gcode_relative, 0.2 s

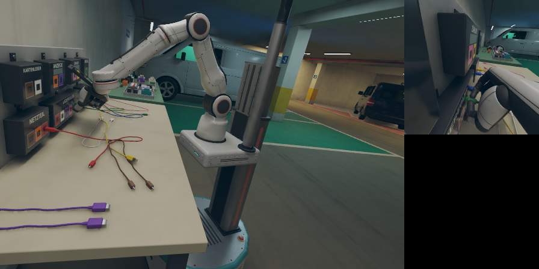R 659 -226 908, 46 -32 -83, -31 -93 19, 0, tips 26 52 154, 26 79 157, 9 64 89, -14 61 80, -31 59 72. Base. Camera 654 871 1210, -50 -81 -31, -86 47 18

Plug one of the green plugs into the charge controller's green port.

G91 G1 X3.4 Y-0.3 Z-0.4 A-0.1 B0.0 C-0.8 S0.0
